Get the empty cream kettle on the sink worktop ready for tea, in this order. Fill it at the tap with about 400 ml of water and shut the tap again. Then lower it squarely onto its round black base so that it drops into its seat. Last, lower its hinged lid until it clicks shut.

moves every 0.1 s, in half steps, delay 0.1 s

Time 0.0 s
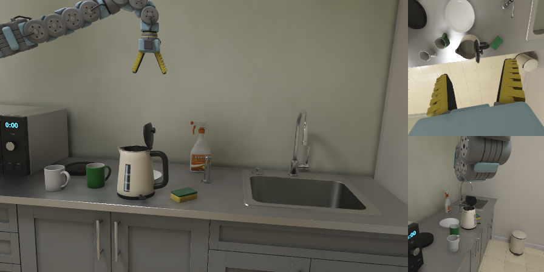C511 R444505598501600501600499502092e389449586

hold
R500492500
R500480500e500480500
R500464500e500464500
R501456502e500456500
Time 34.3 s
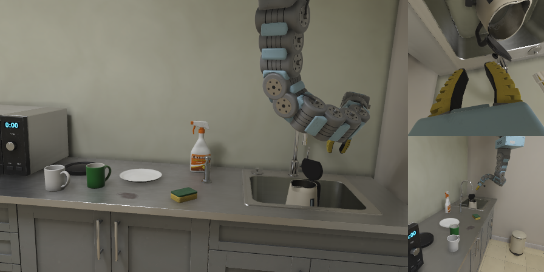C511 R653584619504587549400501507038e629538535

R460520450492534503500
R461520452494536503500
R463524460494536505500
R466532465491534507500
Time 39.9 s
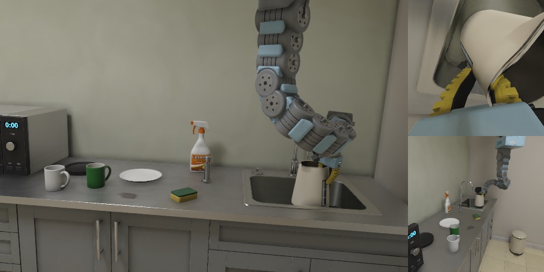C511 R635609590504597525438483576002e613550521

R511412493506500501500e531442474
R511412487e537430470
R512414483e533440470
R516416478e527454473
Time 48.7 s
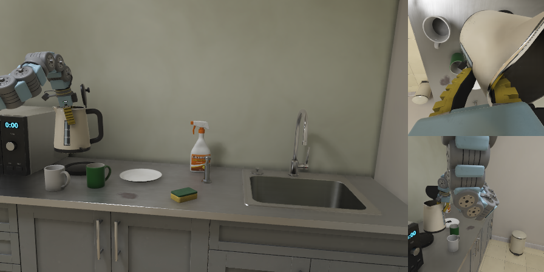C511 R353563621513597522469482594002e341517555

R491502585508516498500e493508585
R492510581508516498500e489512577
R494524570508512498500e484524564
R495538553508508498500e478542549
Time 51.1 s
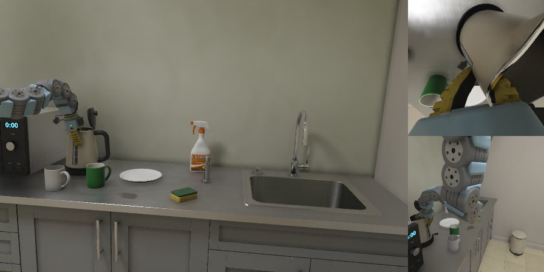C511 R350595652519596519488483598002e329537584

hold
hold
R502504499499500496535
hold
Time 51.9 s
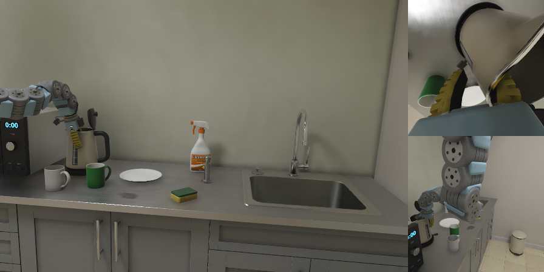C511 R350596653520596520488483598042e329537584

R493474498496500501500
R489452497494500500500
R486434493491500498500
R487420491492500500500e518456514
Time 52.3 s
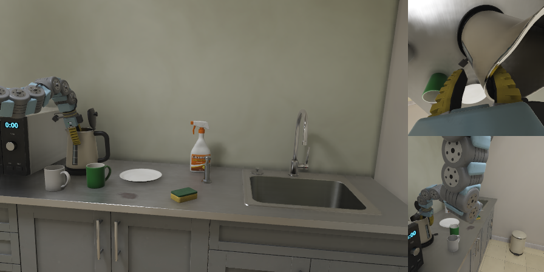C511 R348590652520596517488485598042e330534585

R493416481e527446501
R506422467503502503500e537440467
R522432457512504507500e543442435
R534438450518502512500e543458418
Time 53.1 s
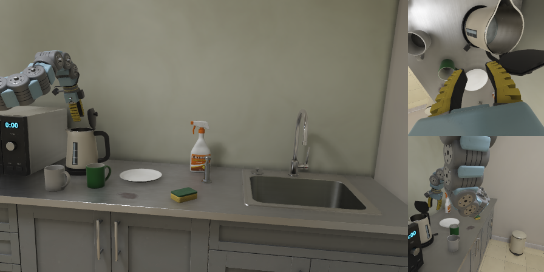C511 R355560639513595527492474596042e345516567

R555476527501496518500
R545484529499496513500
R541486529499494511500
R531488539499494511500
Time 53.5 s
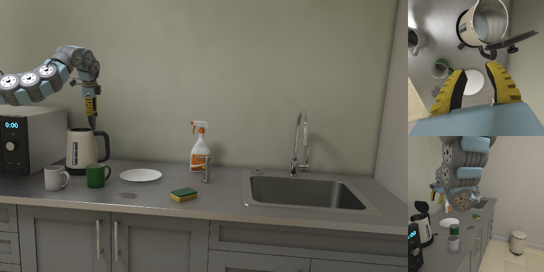C511 R370553644495595530494469595042e353513577

R519490557498498509500e492462581
R508492570500498506500e480464588
R490498571
R479500568500500500500
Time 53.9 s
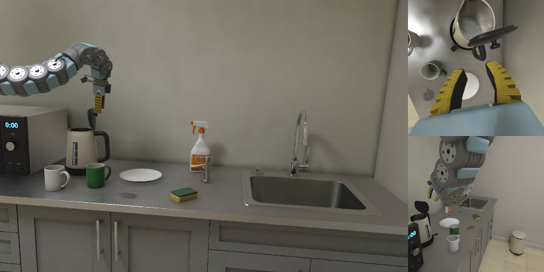C511 R375551655485594529494470595042e352507593

R481502553
R490502532
R495502514
R497500505499500498500
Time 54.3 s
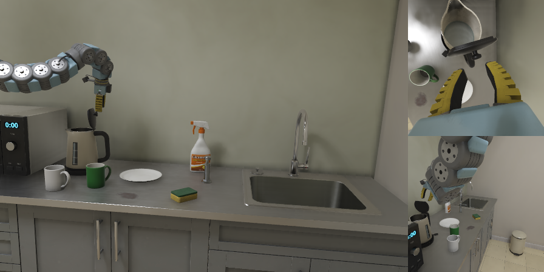C511 R371551666485594529494470595042e349506604

hold
hold
R497508503
R491518506
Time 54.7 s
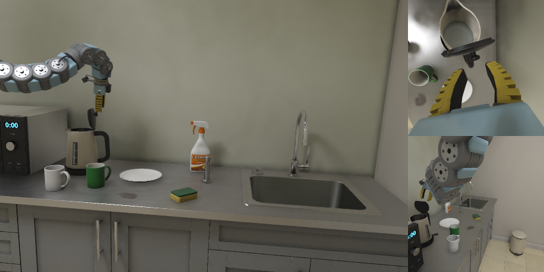C511 R371551667485595529493470595042e348506605

R486530510501500502500
R484534510
R486530510
R489522507502498499500
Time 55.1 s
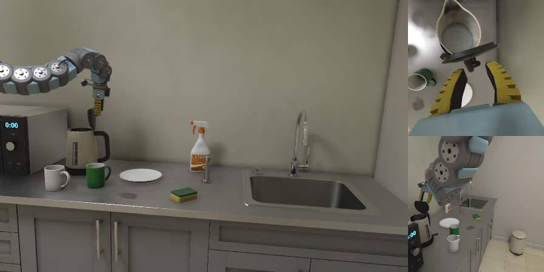C511 R368557669484594529494470595042e347510605

R495510503
R501502502
hold
R500500500500502500479
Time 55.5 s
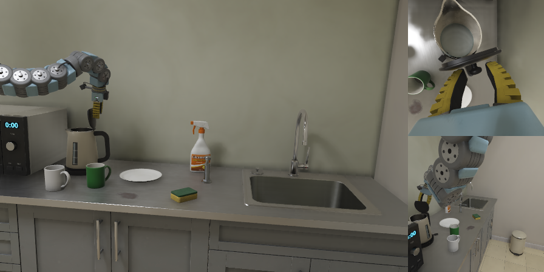C511 R367560670484594529493469595042e346512605

hold
hold
hold
hold
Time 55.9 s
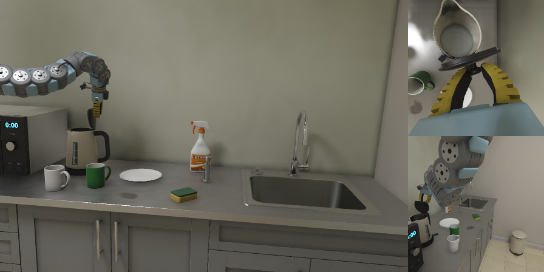C511 R367560670484594530493469595024e346512605

hold
R496498499498500499500
R492498500495500497500
R485498500493500496500
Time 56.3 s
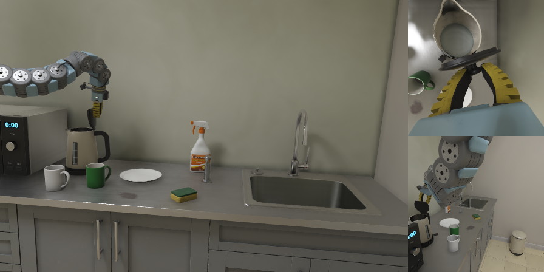C511 R367560670485594529493469595024e346512605

R481498499490500492500
R475500498487502491500
R470502498485502490500
R468506496485502490500e471494516
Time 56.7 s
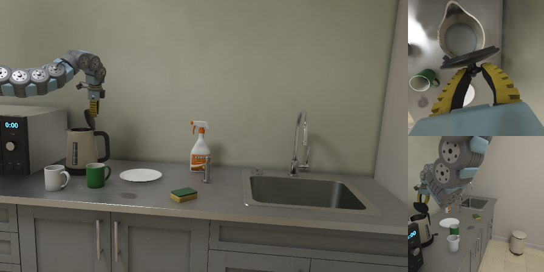C511 R363560669490597522493478597024e343512607

R468508496487502489500e468490513
R470510497487502489500e468494513
R470514497489502489500e470498512
R472516497491502488500
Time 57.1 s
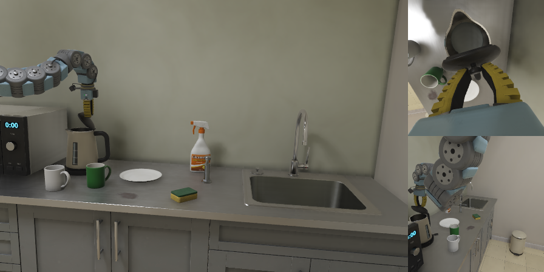C511 R356561669499599511492489599024e336510610

R472518497491500490500
R476520496493500489500
R479522497493500489500
R483520498495500489500
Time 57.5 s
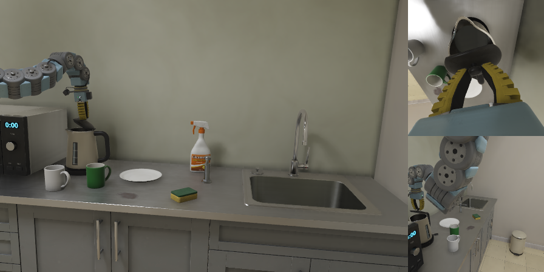C511 R350565668508600505492496600024e331512611

R485518498497500490500
R487520497498500492500
R489522499498500492500
R494520500
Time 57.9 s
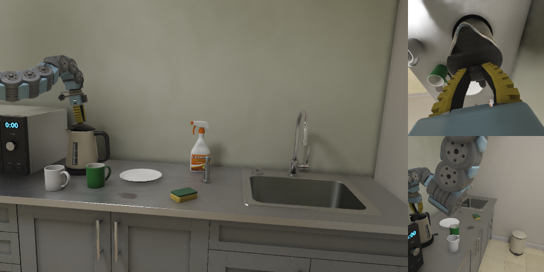C511 R347570668516599502492499600024e327516611

R496516499499500498500
R500514500
R500518500
R500520500
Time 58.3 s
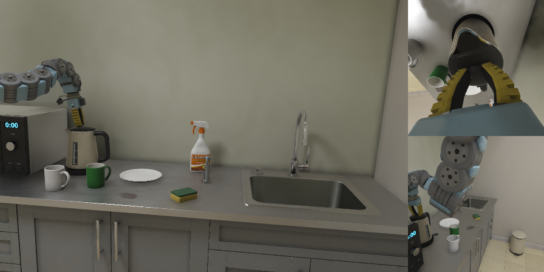C511 R345574668519598502492500600024e326518611

R500522500499500498500
R500522500
R498528501
R498534501
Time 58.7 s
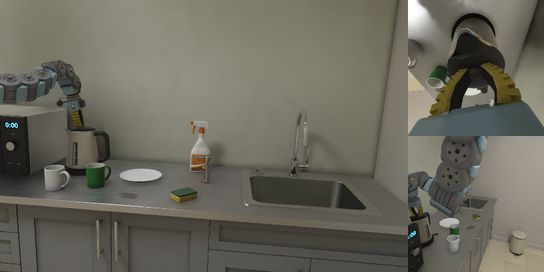C511 R345576668520598501493500600023e325520611

R498538499
R498538499
hold
hold
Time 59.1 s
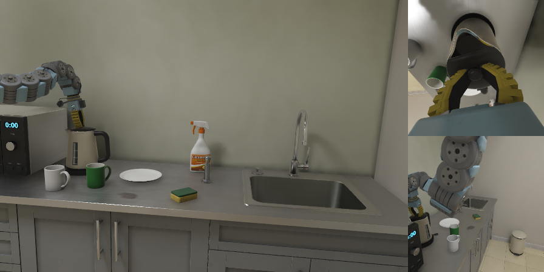C511 R345576668520598501493500600024e325520611

R498524499502500499510
R499510498502500499508
R500494500
R501472498502500499504
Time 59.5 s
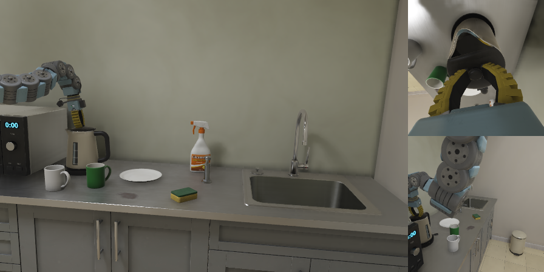C511 R345576668520598502492500600029e325520611

R502448493504500499500
R504438482508500500513
R504458468515500500500e539470436
R502482454521500501500
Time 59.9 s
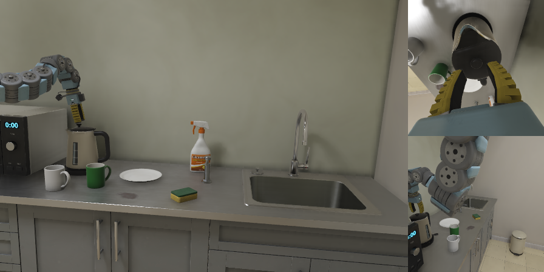C511 R346566666520598505493496600052e329515608

R500494446524500504511
R500496446524500504500
R500496444524500504500
R499496451524500504504e515512401
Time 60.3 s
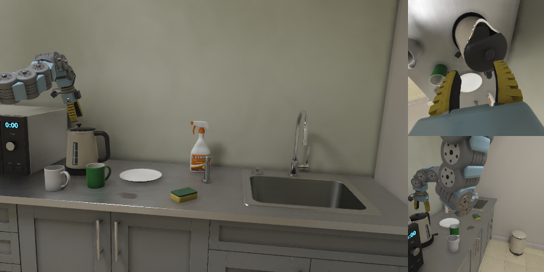C511 R346563655520596521493480598065e337513586

R499498459518500504500e505528424
R499498473513500503500e500532452
R501498487e498520478
Re500506494
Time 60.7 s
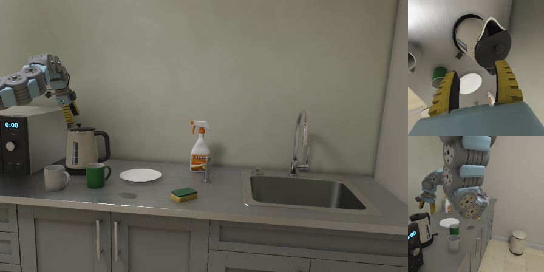C511 R345562647519592534493466594070e338517570

hold
hold
hold
hold
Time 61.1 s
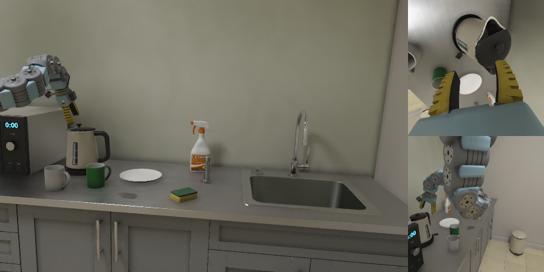C511 R345562646519592535493466594070e338518569

hold
hold
hold
hold
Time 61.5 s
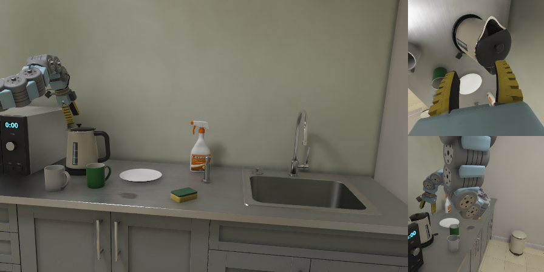C511 R345562646518592535493466594070e338518569

hold
hold
hold
hold
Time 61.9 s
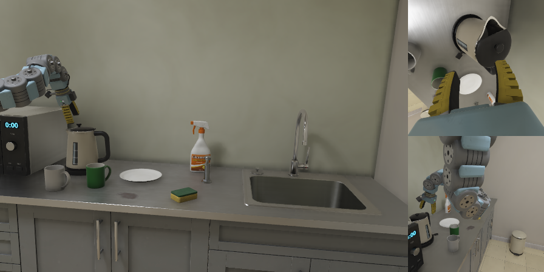C511 R345562646518592535493466594070e338518569

done
